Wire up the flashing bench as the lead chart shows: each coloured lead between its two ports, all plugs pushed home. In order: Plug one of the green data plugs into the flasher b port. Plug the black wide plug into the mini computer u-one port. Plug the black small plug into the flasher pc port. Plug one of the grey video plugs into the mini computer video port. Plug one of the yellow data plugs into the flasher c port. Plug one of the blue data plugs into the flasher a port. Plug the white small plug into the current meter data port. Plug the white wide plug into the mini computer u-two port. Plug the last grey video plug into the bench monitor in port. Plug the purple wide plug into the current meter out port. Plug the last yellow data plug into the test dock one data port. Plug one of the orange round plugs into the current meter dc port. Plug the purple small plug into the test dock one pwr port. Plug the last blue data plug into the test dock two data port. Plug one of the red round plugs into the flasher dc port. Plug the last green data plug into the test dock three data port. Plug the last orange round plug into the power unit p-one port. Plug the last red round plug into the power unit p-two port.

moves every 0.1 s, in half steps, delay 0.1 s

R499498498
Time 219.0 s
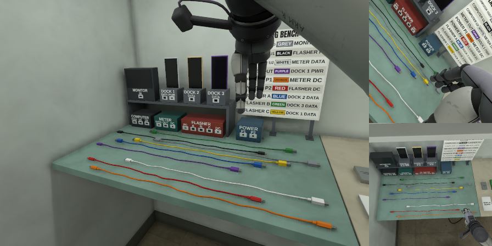C519 R528522337500600500537500593081t513490603i518589604m503590605r489590602e537522256

R501500502
R506506511504504495500
R517520527509510486500
R529534548515518476500
R542546568522522468500e516526521
R544556585531520459500e522534529
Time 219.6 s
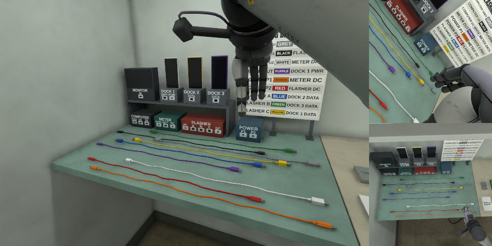C519 R531525341505600503541495591081t513490603i518589604m503590605r489590602e538523257

R540560599540514452500e527540531
R527562603547504448500e530544532
R505564604551490446500e530548532
R477568598550476449500e530552532
R451570587547464453500e528552528
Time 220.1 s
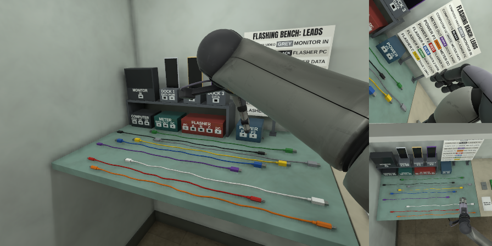C519 R539536360536589527541458581081t513490603i518589604m503590605r489590602e543530263

R429572571541456458500e526550525
R415572553534450466500e523546522
R413570536525452474500e520540517
R421560521518458482500e515532512
R440544511511468487500e512524510
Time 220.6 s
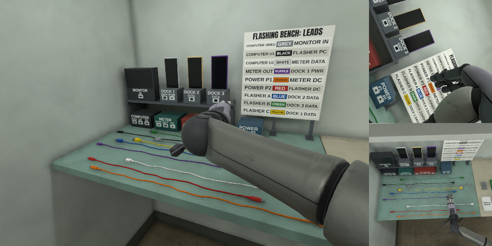C519 R526550376545565561504430571081t513490603i518589604m503590605r489590602e547540268

R463524503
hold
R495502498
hold
hold
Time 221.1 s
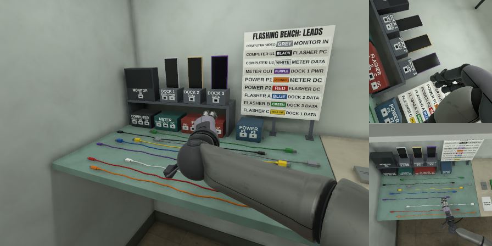C519 R519556378539559570490427567081t513490603i518589604m503590605r489590602e549543269

R499498498
hold
hold
R498496496
hold
R496496497
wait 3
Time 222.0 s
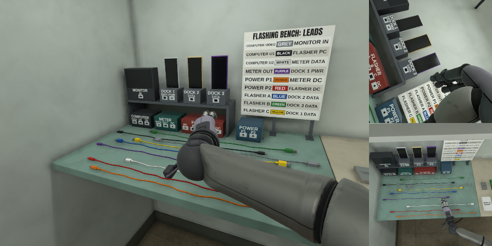C519 R518555377539559570490427567081t513490603i518589604m503590605r489590602e549543269

R496498497500498500500
R484502490501494502500
R468504483502488504500
R447508471504480507500
R432512465506474508500
R425514460506470508500
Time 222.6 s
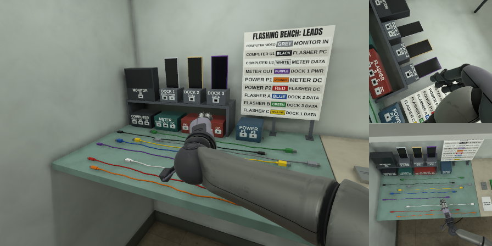C519 R514556375534559573488426566081t513490603i518589604m503590605r489590602e550542269

R425514460505470509500
R432512465504474507500
R445510472504478507500
R464506483e508512503
Re505508502
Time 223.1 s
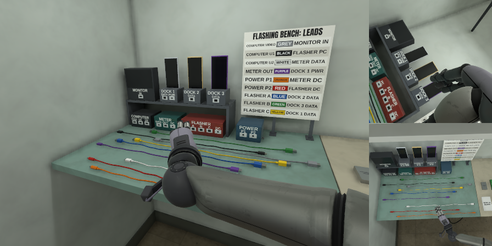C519 R500559368517558580480423560081t513490603i518589604m503590605r489590602e553542268

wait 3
R499500498
hold
Ri499500500m500494500r500499500
Ri497500500m500472495r500483501
Ri496500500m501453477r501456489
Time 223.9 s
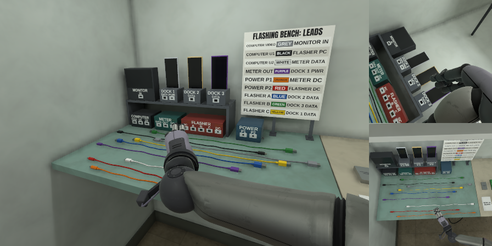C519 R498559367514558581479422559081t513490603i518589604m503589605r489590602e553543268

Ri496500500m502455463r502446464
Rm502474466r502461455
Rm501491480r501485464
Rm500498492
Rm500499495r500501494
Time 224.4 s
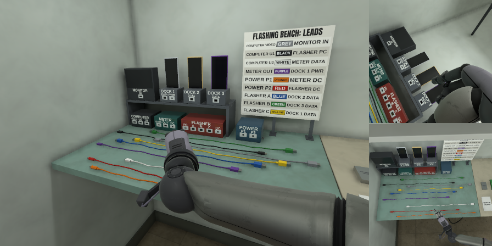C519 R498559367514558581479422559061t513490603i513588604m505537568r491533561e553543268

Rm500500496
R499494498
R499486498e500488500
R499476498e500478500
R499466498e500466500
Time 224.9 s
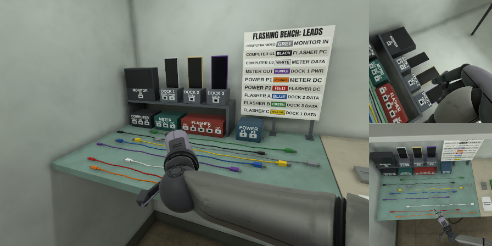C519 R498559367514558581479422559060t513489603i513588604m505537562r491534555e553543268

R499456498e500458500
R499446498e500450500
R497436499e499442498
R497432499e499438498
R497434499e499438498
